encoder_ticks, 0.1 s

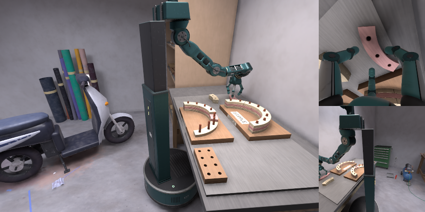R joints 15 42 53 39 -108 76, 571 -62 69, 0 0 -100, 13 -99 0, 73, tips 0 -44 152, 38 22 152, -39 23 152. Torso joints 727. Base. Camera -473 -957 573, 34 84 -43, 92 -39 -5
2217,2525,2652,2491,818,2911,73,0,-44,152,38,22,152,-39,23,152,727,0,0,2048

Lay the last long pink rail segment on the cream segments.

2219,2528,2608,2483,850,2886,73,0,-44,152,38,22,152,-39,23,152,727,0,0,2048
